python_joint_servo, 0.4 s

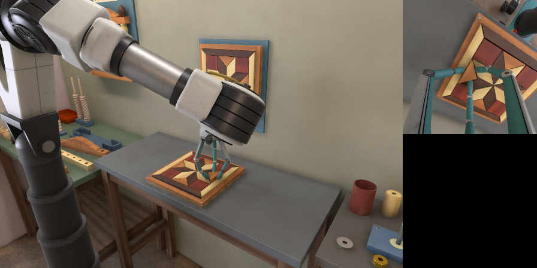R joints 35 60 -64 122 55 -83 -32, 423 -282 41, 0 0 -100, 1 100 0, 33, tips 0 -23 199, 19 11 199, -20 12 199. Torso joints 496. Base. Camera -253 -787 563, 71 58 -40, 62 -78 -4
arm.servo_j([0.603, 1.051, -1.121, 2.125, 0.968, -1.455, -0.560])
arm.gripper.move(0.033)
arm.move_thumb(0.000, -0.023, 0.199)
arm.move_index(0.019, 0.011, 0.199)
arm.move_middle(-0.020, 0.012, 0.199)
torso.move(0.496)
base.move(0.000, 0.000, 0.000)

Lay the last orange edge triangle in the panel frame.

arm.servo_j([0.651, 1.073, -1.085, 2.198, 1.034, -1.529, -0.532])
arm.gripper.move(0.063)
arm.move_thumb(0.000, -0.041, 0.199)
arm.move_index(0.035, 0.020, 0.200)
arm.move_middle(-0.035, 0.021, 0.199)
